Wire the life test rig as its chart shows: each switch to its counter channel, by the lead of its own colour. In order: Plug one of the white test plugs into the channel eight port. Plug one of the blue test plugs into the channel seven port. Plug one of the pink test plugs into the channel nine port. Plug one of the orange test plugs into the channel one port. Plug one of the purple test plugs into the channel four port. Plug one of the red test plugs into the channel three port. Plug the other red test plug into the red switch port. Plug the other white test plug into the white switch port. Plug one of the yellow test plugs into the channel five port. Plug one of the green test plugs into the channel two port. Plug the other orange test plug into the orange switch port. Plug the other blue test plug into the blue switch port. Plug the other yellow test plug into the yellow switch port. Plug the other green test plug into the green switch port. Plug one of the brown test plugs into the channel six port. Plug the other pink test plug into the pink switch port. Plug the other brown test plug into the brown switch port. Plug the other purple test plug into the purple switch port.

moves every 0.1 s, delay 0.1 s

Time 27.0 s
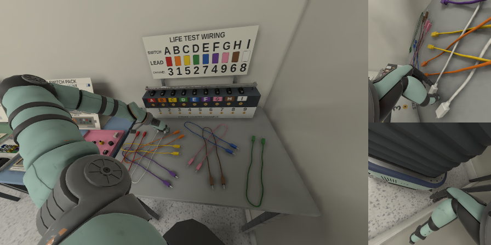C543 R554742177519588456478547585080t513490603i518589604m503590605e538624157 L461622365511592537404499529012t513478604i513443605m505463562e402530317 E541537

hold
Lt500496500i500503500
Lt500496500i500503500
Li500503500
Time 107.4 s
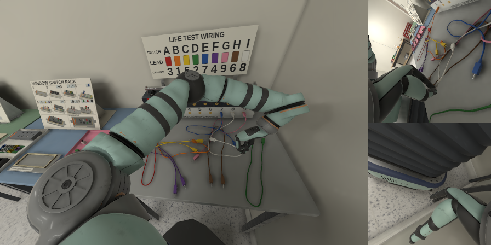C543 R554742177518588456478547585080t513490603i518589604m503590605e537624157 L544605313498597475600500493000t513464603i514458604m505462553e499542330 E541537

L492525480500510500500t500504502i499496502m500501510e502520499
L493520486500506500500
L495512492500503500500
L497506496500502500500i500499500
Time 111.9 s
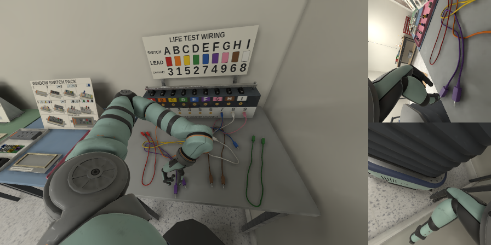C543 R554742177518588456478547585080t513490603i518589604m503590605e538624157 L479614293499592461600500498012t513477604i513443605m506463562e443558342 E541537

L499500499
hold
hold
hold
hold
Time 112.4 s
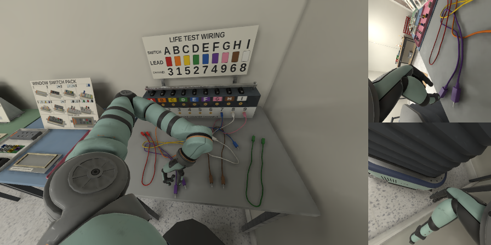C543 R554742177518588456478547585080t513490603i518589604m503590605e538624157 L479614293499592461600500498012t513477604i513443605m506463562e442558342 E541537

hold
L501498499
hold
L500499499
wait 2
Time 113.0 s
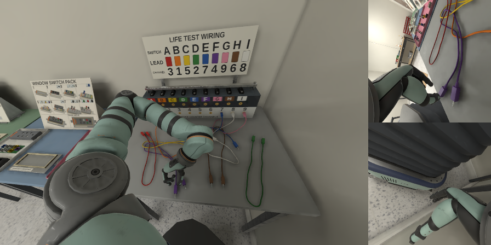C543 R554742177519588456478547585080t513490603i518589604m503590605e537624157 L479614293499592461600500498012t513477604i513443605m506463562e443558342 E541537

L499507497500499500500
L499515496
L499515497
L500511498
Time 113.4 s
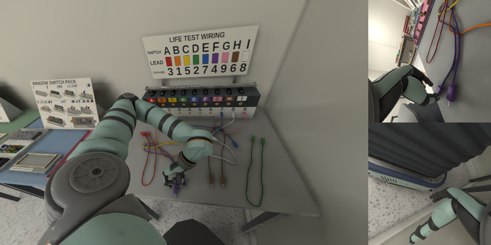C543 R554742177519588456478547585080t513490603i518589604m503590605e538624157 L479619292499592460600500499012t513478604i513443605m506463562e443561342 E541537

L500506498
L500503499
hold
hold
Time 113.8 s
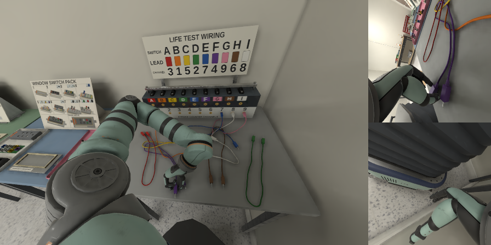C543 R554742177519588456478547585080t513490603i518589604m503590605e537624157 L479622292499592461600500499012t513477604i513443605m506463562e444563342 E541537

Lt500497500i500502500
Lt500495500i500505500
hold
Lt500496500i501505500
Lt500496500i501505500
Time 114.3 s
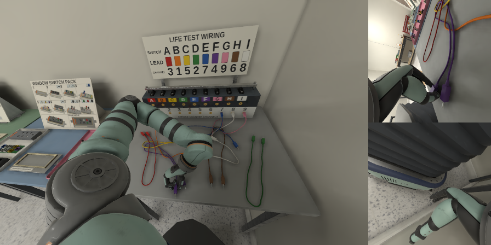C543 R554742177519588456478547585080t513490603i518589604m503590605e537624157 L479622292500592461600500499005t513473604i513448605m506463562e444563342 E541537

Li501505500
Lt499500500i500502500
Lt500496499i500505498m500500499
Lt501492497i501509496m500500497
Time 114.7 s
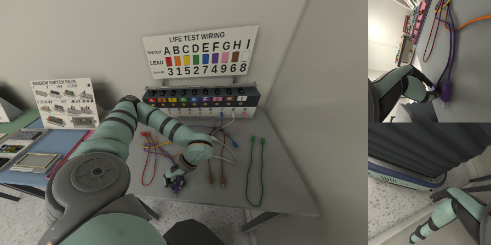C543 R554742177519588456478547585080t513490603i518589604m503590605e538624157 L479622292500592461600500499003t513472605i513450606m506463562e444563342 E541537

Lt502489496i502510496
Lt501493498i501506498m500500497
Lt500496499i500503499m500500497
hold
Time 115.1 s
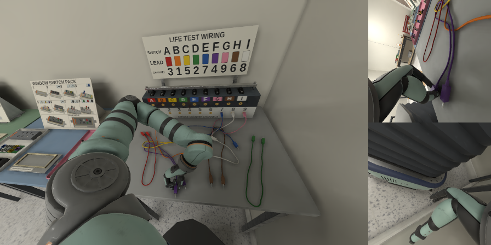C543 R554742177519588456478547585080t513490603i518589604m503590605e537624157 L479622292500592461600500499002t513471604i513451605m506463559e444563342 E541537

Lm500500497
hold
L499498499t501494498i501505498
L499493499t501493498i501507498m500500499
L500486500t501492498m500500498
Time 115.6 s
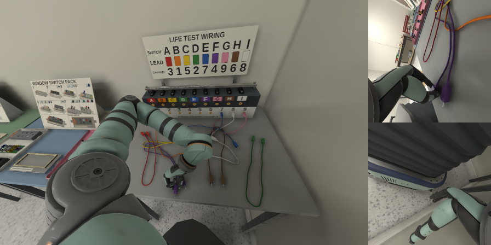C543 R554742177519588456478547585080t513490603i518589604m503590605e537624157 L479621292500592461600500499002t513471604i513451605m506463556e444563342 E541537

L500477501501498500500
L500469502500496500500m500500498
L501462508500491500500t501492497i501509497
L502459513500485500500t501490496i502511496
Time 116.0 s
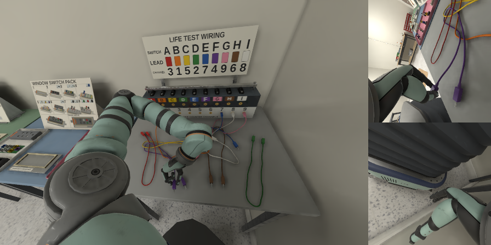C543 R554742177519588456478547585080t513490603i518589604m503590605e537624157 L480610293502592461600500503002t513471604i513451605m506463554e442558342 E541537

L502463516500482500500t501488496i502512496
L501470516499482500500t501486495i502514494
L502478516499482500500t502485495i503516494m500499499
L502484516500483500500t502483494i503517493
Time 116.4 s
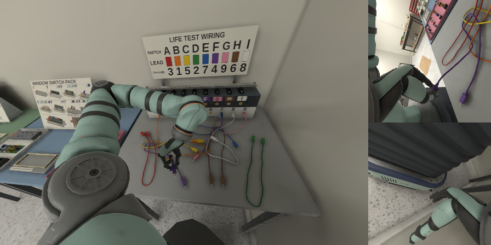C543 R554742177519588456478547585080t513490603i518589604m503590605e538624157 L481596301512592463596499529001t513470604i513451605m506463553e431547340 E541537

L502489516500483501500
L502492515500482501500t502485495i503515494
L502495515500482500500t502483493i503517493
L502497516500483499500
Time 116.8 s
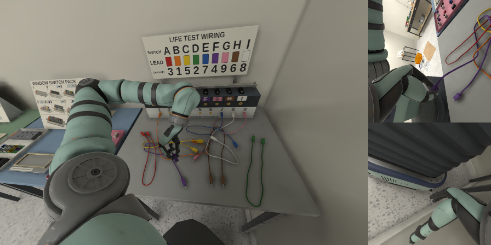C543 R554742177519588456478547585080t513490603i518589604m503590605e538624157 L482592308521592467584500554001t513470604i515451605m506462552e424543336 E541537

L502498516500483500500
L502498515501483500500
L502498515501482500500
L502498515500482500500
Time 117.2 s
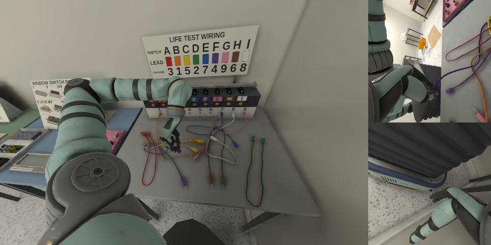C543 R554742177519588456478547585080t513490603i518589604m503590605e538624157 L484592316529592474567500574001t513470604i513451605m506462552e419541333 E541537

L502499514500483500500t502486495i503516494
L502499515500483500500t502487495i502514494
L503498515500483500500t502489496i502512495
L503498515501482500500t501494498i500507497
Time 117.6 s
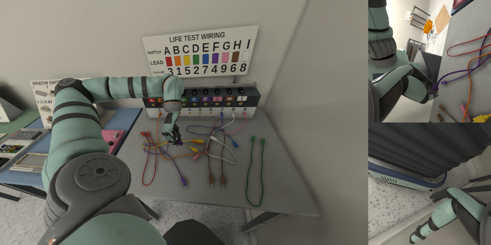C543 R554742177519588456478547585080t513490603i518589604m503590605e538624157 L485592323535592482545500589001t513470604i513451605m506462552e415540331 E541537

L503499514501482500500
L502499514500483499500
L502498515500483499500
L503498515501482500500
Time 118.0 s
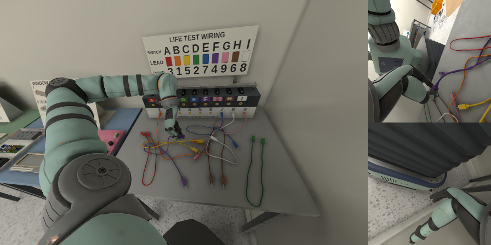C543 R554742177519588456478547585080t513490603i518589604m503590605e538624157 L486592330539592492520500598002t513471604i513451605m506462552e412538328 E541537

L503498514501482500500
L503498514500483500500
L503498515500483500500
L503498515501483500500
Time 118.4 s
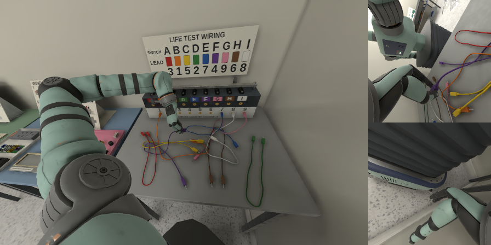C543 R554742177519588456478547585080t513490603i518589604m503590605e538624157 L488592338539592502493500600002t513471604i513451605m506462552e410536327 E541537

L503498515501482500500
L503498514500482499500
L503498514500483499500
L503498514501483500500
